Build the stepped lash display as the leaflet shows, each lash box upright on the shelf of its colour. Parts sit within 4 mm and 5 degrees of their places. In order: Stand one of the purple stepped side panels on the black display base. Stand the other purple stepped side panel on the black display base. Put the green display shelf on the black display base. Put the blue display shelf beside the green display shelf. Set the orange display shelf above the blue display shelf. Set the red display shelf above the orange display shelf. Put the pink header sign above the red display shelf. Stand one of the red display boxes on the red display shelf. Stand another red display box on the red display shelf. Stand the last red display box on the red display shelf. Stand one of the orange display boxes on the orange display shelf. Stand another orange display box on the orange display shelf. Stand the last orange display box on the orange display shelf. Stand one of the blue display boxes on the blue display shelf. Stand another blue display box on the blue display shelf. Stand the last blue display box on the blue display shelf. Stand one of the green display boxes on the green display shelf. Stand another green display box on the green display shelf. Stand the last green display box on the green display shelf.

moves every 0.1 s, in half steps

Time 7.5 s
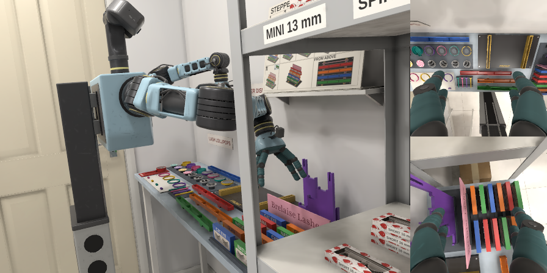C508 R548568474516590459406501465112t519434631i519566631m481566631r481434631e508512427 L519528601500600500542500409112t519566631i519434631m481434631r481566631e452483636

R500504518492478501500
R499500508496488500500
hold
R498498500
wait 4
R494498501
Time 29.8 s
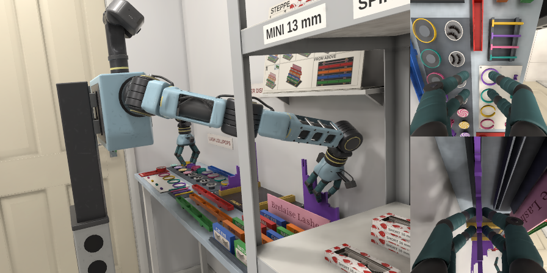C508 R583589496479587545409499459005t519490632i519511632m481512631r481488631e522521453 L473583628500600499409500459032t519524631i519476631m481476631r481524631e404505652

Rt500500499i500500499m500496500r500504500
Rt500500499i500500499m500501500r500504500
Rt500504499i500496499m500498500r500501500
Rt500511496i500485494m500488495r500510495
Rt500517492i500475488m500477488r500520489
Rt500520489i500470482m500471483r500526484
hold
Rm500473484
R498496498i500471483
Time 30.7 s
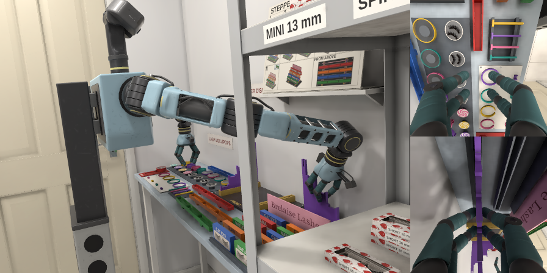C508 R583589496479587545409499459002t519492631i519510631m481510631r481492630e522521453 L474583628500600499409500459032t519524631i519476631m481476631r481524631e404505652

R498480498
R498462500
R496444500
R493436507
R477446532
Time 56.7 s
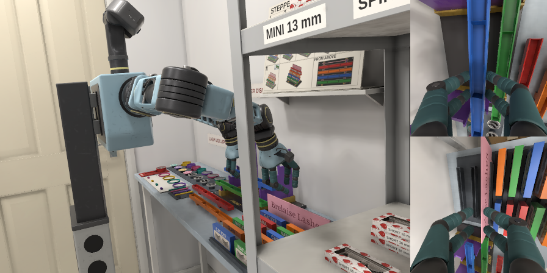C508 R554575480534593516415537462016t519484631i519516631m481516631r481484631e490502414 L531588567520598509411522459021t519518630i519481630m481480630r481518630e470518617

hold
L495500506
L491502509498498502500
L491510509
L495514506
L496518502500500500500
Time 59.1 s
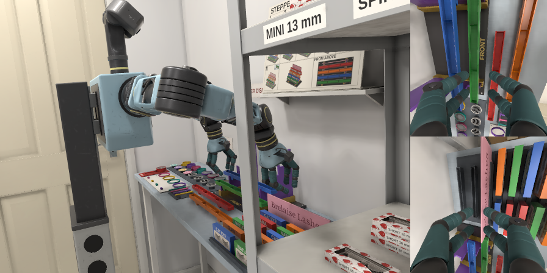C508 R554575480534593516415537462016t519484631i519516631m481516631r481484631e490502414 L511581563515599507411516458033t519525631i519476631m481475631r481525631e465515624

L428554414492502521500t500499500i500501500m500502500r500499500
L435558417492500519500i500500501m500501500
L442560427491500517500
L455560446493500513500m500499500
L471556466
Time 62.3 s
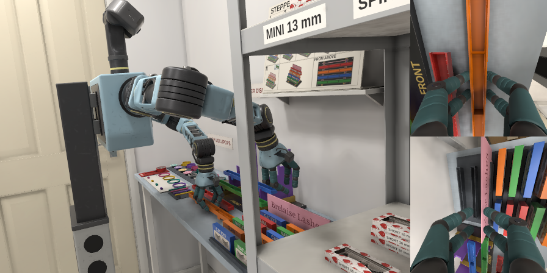C508 R554575480534593516415537462016t519484631i519516631m481516631r481484631e490502414 L496608544500600500409500458020t519518631i519481631m481481631r481518631e467531612

L506420505
L529416514
L556422525
L579432535
L594438542
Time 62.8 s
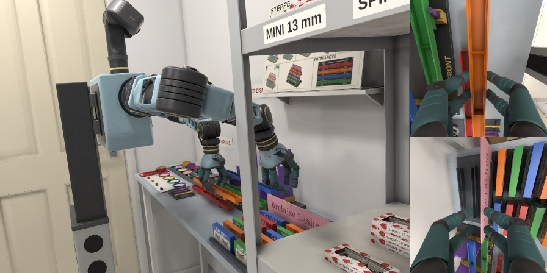C508 R554575480534593516415537462016t519484631i519516631m481516631r481484631e490502414 L504591547500600500409500458020t519518631i519481631m481482631r481518631e470523614

L600442546
L602442545
L600444546
L600444546
L600454546
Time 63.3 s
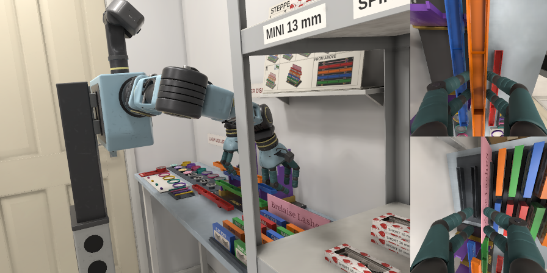C508 R554575480534593516415537462016t519484631i519516631m481516631r481484631e490502414 L527579556499600499409499458020t519518631i519481631m481482631r481518631e473515611

L598464546
L580488539
L559508529
L532522517
L513524509
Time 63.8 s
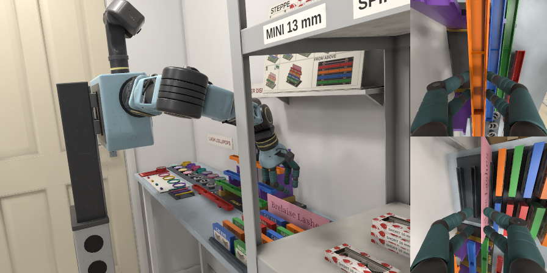C508 R554575480534593516415537462016t519484631i519516631m481516631r481484631e490502414 L544577564499600499409499458020t519518631i519481631m481482631r481518631e477513601

L502516504
hold
hold
L496500500
hold
hold
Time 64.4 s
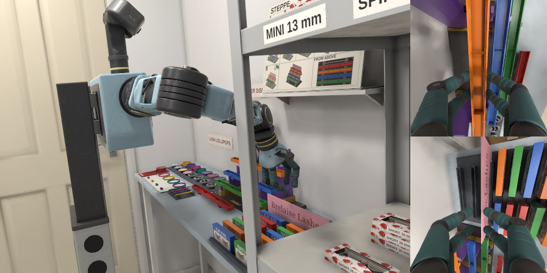C508 R554575480534593516415537462016t519484631i519516631m481516631r481484631e490502414 L544579564500600500409500458020t519518631i519481631m481482631r481518631e477514601

L498506500502502498500
L498514500502502496500
L498522500
L496522500
hold
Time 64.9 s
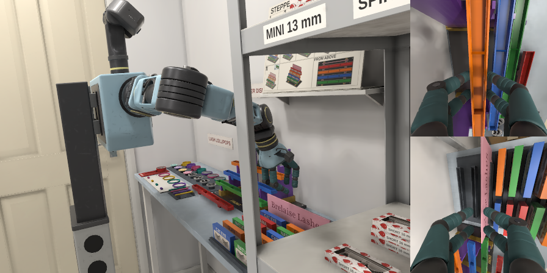C508 R554575480534593516415537462016t519484631i519516631m481516631r481484631e490502414 L544583564502600500409502459020t519518631i519481630m481482631r481518631e477516600

hold
L498500502
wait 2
Lt500494498i500509497m500510497r500490497
Lt500499500i500499500m500499500r500499500
L498498502t500502500i500498500m500498500r500502500
L498494502t500504500i500496500m500496500r500504500
L498476502t500506500i500495500m500495500r500506500
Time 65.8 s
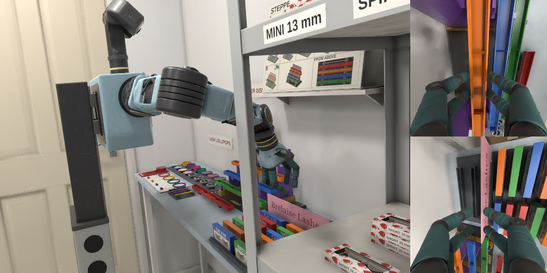C508 R554575480534593516415537462016t519484631i519516631m481516631r481484631e490502414 L544583564501600500409501459025t519520631i519479631m481479631r481521631e477516600

L492456501t500506500r500506500
L466438503t500504500r500504500
L436436507t500501500r500501500
L403456516502500498500e462490594
L381484522504500496500i500501500m500502500r500498500
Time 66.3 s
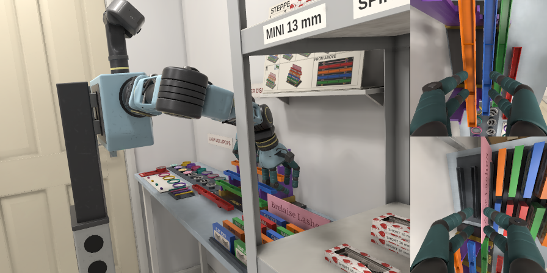C508 R554575480534593516415537462016t519484631i519516631m481516631r481484631e490502414 L536572565503600501409503459035t519526631i519475631m481475631r481526631e474511611

L376522529505500492500m500501500r500499500
L378552530507500489500r500499500
L384572532507500487500t500499500
L386580532507498487500m500501500r500499500
L390582531505498488500t500496499i500505499m500506498r500494498
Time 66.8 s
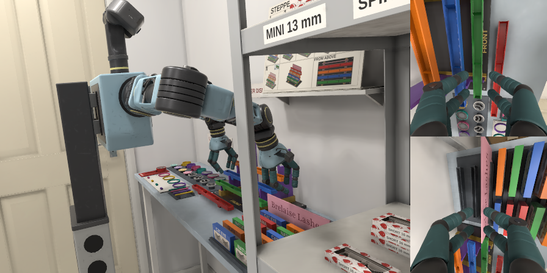C508 R554575480534593516415537462016t519484631i519516631m481516631r481484631e490502414 L512582572512599506410513459033t519525631i519475631m481476631r481524631e461516630

L400580529505500488500t500499500i500501500m500499500r500499500
L422576523505500490500m500499500r500501500
L445570517i500498501
L471556509
L486540503
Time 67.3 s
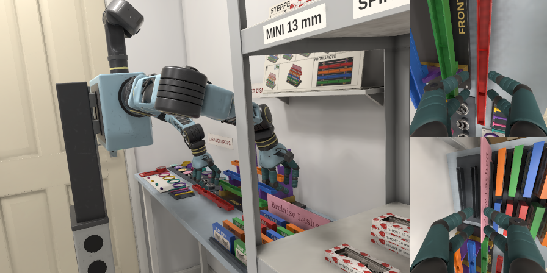C508 R554575480534593516415537462016t519484631i519516631m481516631r481484631e490502414 L497598577519598509411521459031t519524631i519476631m481477631r481524631e451522636

L496522500
hold
L498502500500500498500
hold
hold
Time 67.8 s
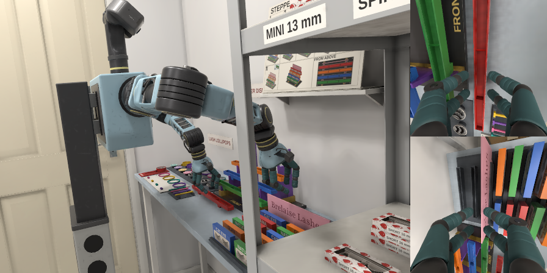C508 R554575480534593516415537462016t519484631i519516631m481516631r481484631e490502414 L496601576519598509411521459032t519524631i519476631m481476631r481524631e451524636

hold
L498510502498500504500
L498522502497500506500
L500534502497500506500
L500538502
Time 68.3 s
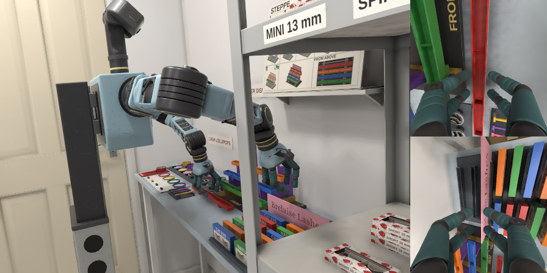C508 R554575480534593516415537462016t519484631i519516631m481516631r481484631e490502414 L497605577516598507410518459032t519524631i519476631m481476631r481524631e451525635

L500534502
L500526502
hold
hold
hold
Lt500495500i500506500m500504500r500496500
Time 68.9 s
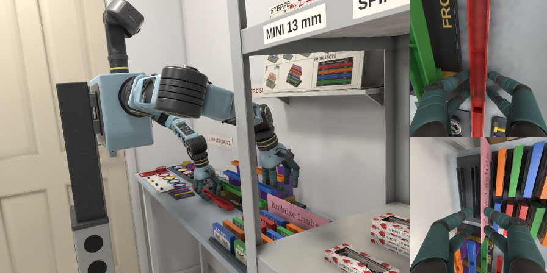C508 R554575480534593516415537462016t519484631i519516631m481516631r481484631e490502414 L497610577516598507410518459032t519524631i519476631m481476631r481524631e451527634

hold
Lm500504500r500496500
Lt500501500i500501499m500504500r500496500
Lt500501500m500499500r500496500
Lt500497499i500505498m500503499r500497499
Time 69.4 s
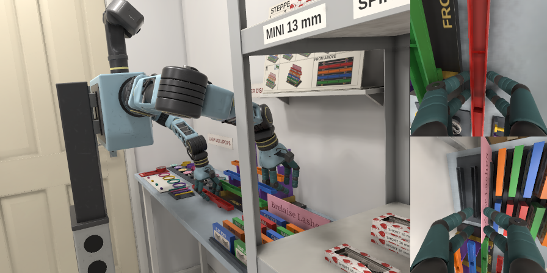C508 R554575480534593516415537462016t519484631i519516631m481516631r481484631e490502414 L497610577516598507410518459025t519521631i519479631m481479631r481520631e451527634

Lt500492498i500513497m500510497r500490497
Lt500487496i500520494m500518494r500483494
L498496500t500487495i500521492m500519492r500481492
L498478500m500518493
L498456500i500519492
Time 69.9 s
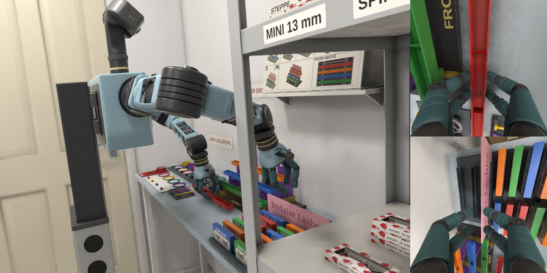C508 R554575480534593516415537462016t519484631i519516631m481516631r481484631e490502414 L497608577516598507410518459021t519519630i519482631m481482630r481519631e451527634

L502428500r500482493
L512410497t500488496
L541406490500500502500
L573412482
L598420478498500504500
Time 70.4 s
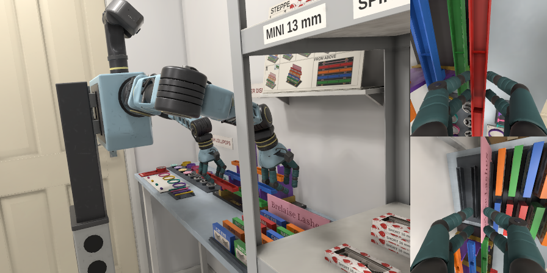C508 R554575480534593516415537462016t519484631i519516631m481516631r481484631e490502414 L505590575515599507410517459021t519519630i519482631m481482630r481519631e455519634

L610424475
L612426472498500502500
L612426472498500502500
R496498500 L610426473
L612426474498500500500
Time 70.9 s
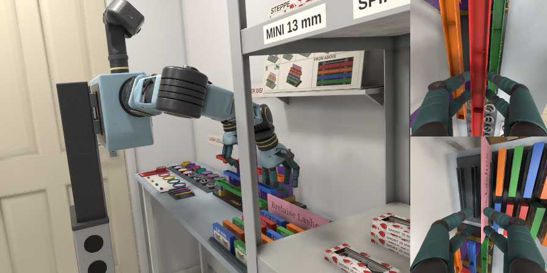C508 R554575480534593516415537462016t519484631i519516631m481516631r481484631e490502414 L530574568512599506410513459021t519519630i519482631m481482630r481519631e468512621

L615432480498500500500
L615442488498500500500
L599468504
L576496516
L544518518
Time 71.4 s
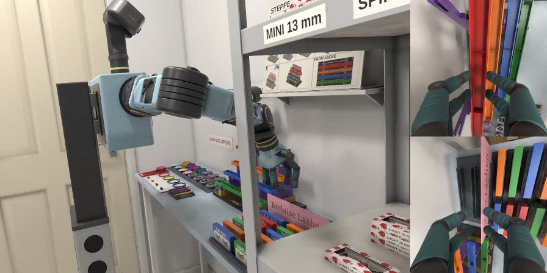C508 R554575480534593516415537462016t519484631i519516631m481516631r481484631e490502414 L552566567510599505410511459021t519519630i519482631m481482630r481519631e478508602

L519524514
L505518508
hold
L498502502
L496500502
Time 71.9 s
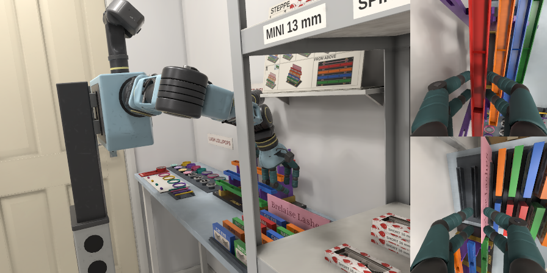C508 R554575480534593516415537462016t519484631i519516631m481516631r481484631e490502414 L554569568511599505410512459021t519519630i519482631m481482630r481519631e478509599

hold
hold
L498508502500498498500
L498516502
L498522502
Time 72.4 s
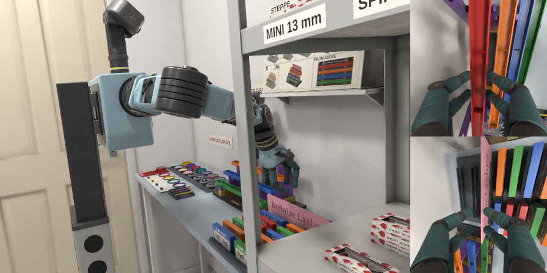C508 R554575480534593516415537462016t519484631i519516631m481516631r481484631e490502414 L554571568512599505410513458021t519519630i519482631m481482630r481519631e478510599

L498520500
hold
L498506502
hold
hold
R500504522 Lt500491497i500515494m500513496r500486495
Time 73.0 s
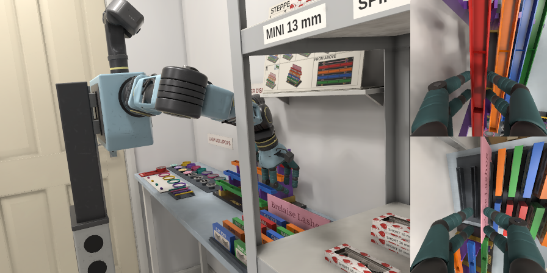C508 R554575480534593516415537462016t519484631i519516631m481516631r481484631e490502414 L554573568512599505410513458021t519519631i519482631m481482630r481519631e478511598

R503514540 L498498502t500497499i500505498m500504499r500495499
R504530550 Lt500501500i500499500m500499500r500501500
R502544544500498500500 L498492502t500503500i500497500m500497500r500503500
R499544530 L496476502t500504500i500495500m500495500r500504500
R497534514 L492458501
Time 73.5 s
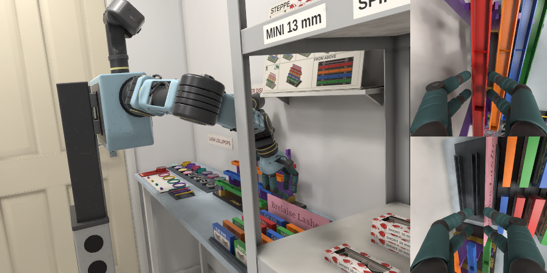C508 R555583489534593516416537461016t519484631i519516631m481516631r481484631e497506418 L554571568512599505410513458029t519523631i519478631m481478631r481523631e478510599

R496520504500500498500 L468442503t500502500
L440436507i500497500r500501500
L410446522t500501500m500499500r500501500
L391464535r500501500
L384490554498498504500m500499500
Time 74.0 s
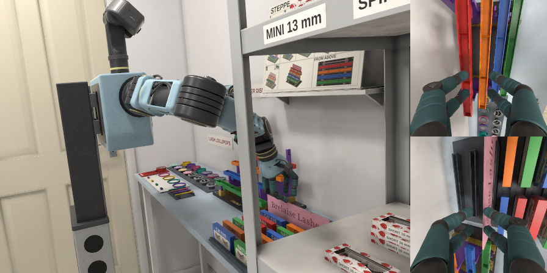C508 R555584489534593516416538461016t519484631i519516631m481516631r481484631e498507419 L539561572513599505410514458034t519525631i519475631m481476631r481524631e473505614

L387512568499500506500r500501500
L394526577499500508500
L399534581497500508500i500501500m500501500r500499500
L399534585497500508500i500501500m500500501r500500499
L399536585497500508500i500501500r500500499
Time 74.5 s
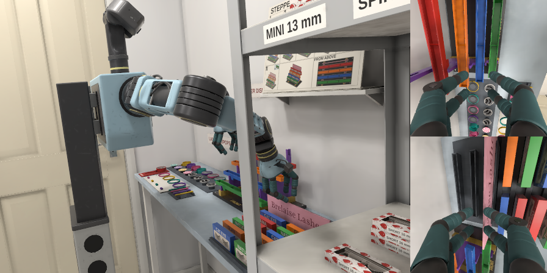C508 R555584489534593516416538461016t519484631i519516631m481516631r481484631e498507419 L518566589510599504410510458033t519525631i519475631m481475631r481525631e456508635

L397536585499500508500i500499500r500501500
L399536585499500508500i500501500m500502499r500499500
L399536585499500508500t500499500i500500501m500500499r500500501
L399536585497500508500i500500501
L399534583i500499500m500499500
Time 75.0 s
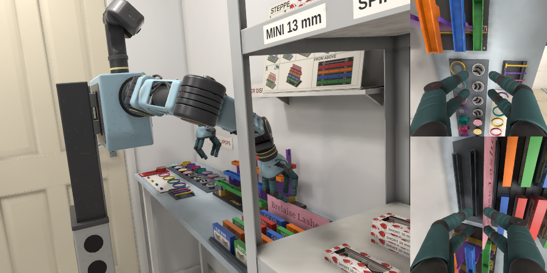C508 R555584489534593516416538461016t519484631i519516631m481516631r481484631e498507419 L497574607505600502409506458033t519524631i519475632m481476631r481525631e434509648

L399534583499500506500i500502499m500501500r500498500
L405534580499500506500i500501500m500500501r500499500
L410532574499500506500
L425526563499500506500
L440520549
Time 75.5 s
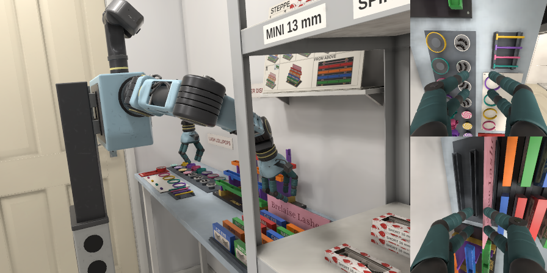C508 R555584489534593516416538461016t519484631i519516631m481516631r481484631e498507419 L478580624502600500409502458032t519524631i519476631m481475632r481524631e410509652

L457514534
L470510525500500502500
L481506514
hold
hold
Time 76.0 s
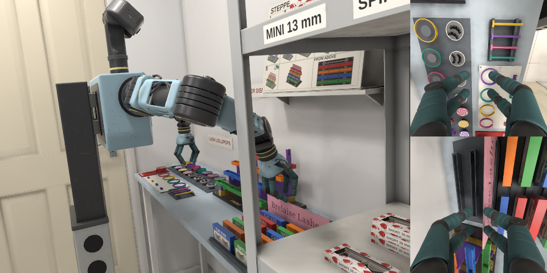C508 R555584489534593516416538461016t519484631i519516631m481516631r481484631e498507419 L473582628501600500409501458032t519524631i519476632m481475632r481524631e403508651

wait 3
L500498498
R500498498
hold
hold
R498500498
hold
hold
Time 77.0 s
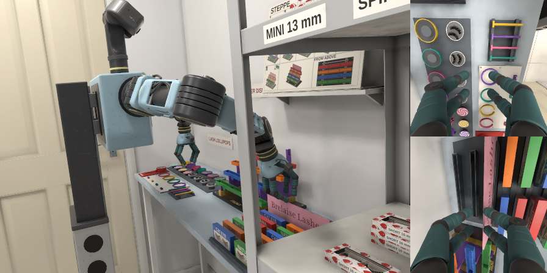C508 R555584489534593516416538461016t519484631i519516631m481516631r481484631e498507419 L474582628501600500409501458032t519524631i519476632m481475632r481524631e403508651

R494510499
R492520499
R492528499
R496530498
R498526498
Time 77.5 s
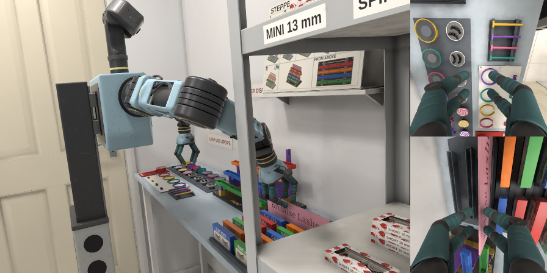C508 R554589489534593516416538461016t519484631i519516631m481516631r481484631e499508419 L474582628501600500409501458032t519524631i519476632m481475632r481524631e403508651

R498520498
R498512498
hold
hold
Rt500505500i500495500m500496500r500505500
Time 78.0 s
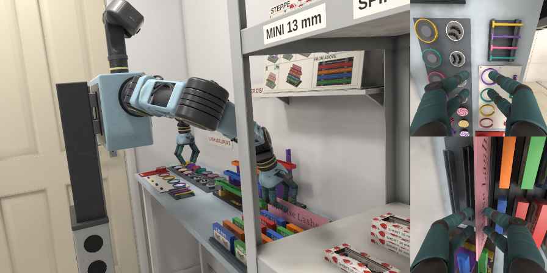C508 R554591488534593516416538461015t519484631i519516631m481516631r481484631e499509420 L474582628501600500409501458032t519524631i519476632m481475632r481524631e403508651

hold
Rt500505500i500495500m500496500r500505500
Rt500505500i500495500m500496500r500505500
Rt500505500i500495500m500496500r500505500
Rt500505500i500495500m500496500r500505500
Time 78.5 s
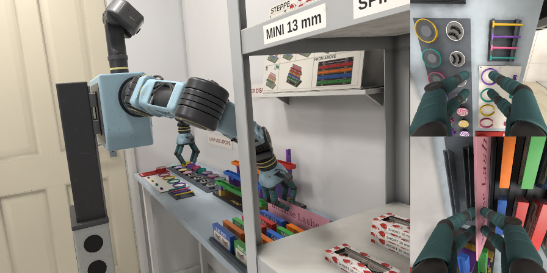C508 R554591488534593516416538461002t519491632i519510632m481510631r481491632e499509420 L474582628501600500409501458032t519524631i519476632m481475632r481524631e403508651

Rt500500499i500500499m500496501r500501500
Rt500502499i500496499m500499500r500502499
Rt500506497i500491496m500495497r500507496
Rt500509496i500486494m500490494r500512494
Rt500510496i500485493m500488494r500514494
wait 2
R498494500 L498496498
R498484500e502486500 L498486498e504486500
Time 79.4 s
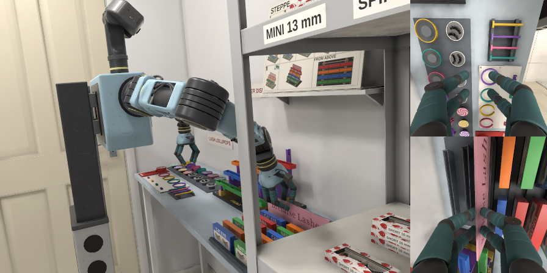C508 R554591488534593516416537461000t519493631i519509631m481509630r481492631e499509420 L473582628501600500409501458032t519524631i519476632m481475632r481524631e403508651

R498468500e500470500 L498470498e504470500
R498452500e500456500 L498452500e502456500
R498438498e498448498 L498438500e500450500
R498438498e498448498 L498440500e500450500
R498446498e500452500 L498448500e502452500
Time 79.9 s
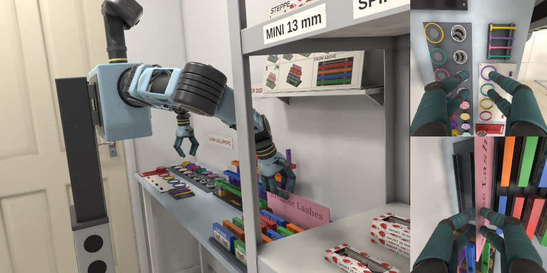C508 R554581488534593516416538461000t519493631i519509631m481509630r481493631e499500419 L474572628501600500409501458032t519524631i519476632m481475632r481524631e403499651

R498452500e502454502 L498452500e502454500
R498452500e502454502 L498452500e502454500
R498452500e502454502 L498454500e504454500
R498454498e502454502 L496456498e504454500
R498454498e502454502 L498454498e504454500
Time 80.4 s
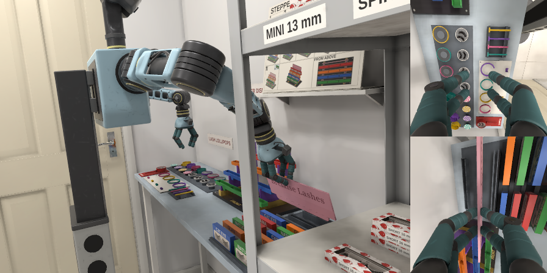C508 R554571488534593516416538461000t519494631i519509631m481509630r481494630e499490419 L474562628500600500409501458032t519524631i519476632m481475632r481524631e403489651

R498452498e502454502 L498452498e504452500
R498450500e502454502 L498452500e504452500
R498458500e502456504 L498460500e504454500
R498472500e504466504 L498472500e504464500
hold
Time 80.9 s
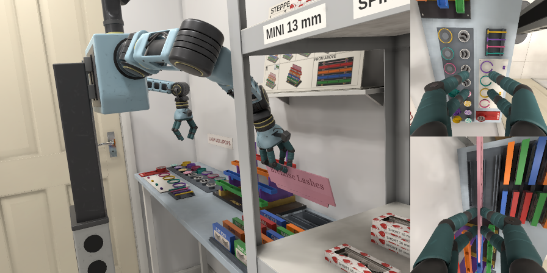C508 R554562488534593516416538461000t519494631i519509631m481509630r481494630e499480420 L474553628501600500409501458032t519524631i519476632m481475632r481524631e403479651

hold
R498496500
hold
hold
R496496502
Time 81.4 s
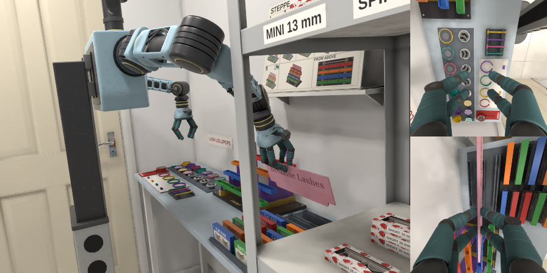C508 R554562488534593516416538461000t519494631i519509631m481509630r481494630e499479420 L474553628501600500409501458032t519524631i519476632m481475632r481524631e403478651

R494490519
R489484541498500500500
R484474570496502502500
R480468594t500507497i500485493m500488494r500510495
R475462612496500504500
